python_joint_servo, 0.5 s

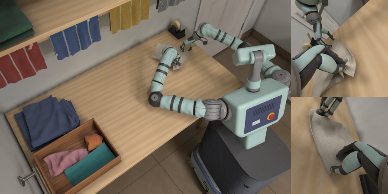R joints 105 25 -49 54 107 -84 2, 694 60 821, 0 0 -100, 37 93 -1, 29, tips 12 18 105, 18 61 105, 3 60 105. L joints 74 67 -26 104 118 -93 19, 596 198 839, 0 0 -100, -54 84 0, 0, tips 13 -31 105, 18 -40 105, 5 -42 105. Torso joints 65. Base. Camera -313 839 2052, 51 -24 -83, -40 -91 2
right.servo_j([1.840, 0.430, -0.854, 0.937, 1.873, -1.463, 0.040])
right.gripper.move(0.029)
right.move_thumb(0.012, 0.018, 0.105)
right.move_index(0.018, 0.061, 0.105)
right.move_middle(0.003, 0.060, 0.105)
left.servo_j([1.297, 1.175, -0.452, 1.812, 2.056, -1.621, 0.324])
left.gripper.move(0.000)
left.move_thumb(0.013, -0.031, 0.105)
left.move_index(0.018, -0.040, 0.105)
left.move_middle(0.005, -0.042, 0.105)
torso.move(0.065)
base.move(0.000, 0.000, 0.000)

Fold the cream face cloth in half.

right.servo_j([1.829, 0.426, -0.856, 0.939, 1.859, -1.448, 0.033])
right.gripper.move(0.030)
right.move_thumb(0.013, 0.019, 0.104)
left.servo_j([1.297, 1.174, -0.453, 1.810, 2.056, -1.622, 0.323])
left.move_thumb(0.017, -0.065, 0.086)
left.move_index(0.015, -0.018, 0.091)
left.move_middle(0.004, -0.031, 0.098)
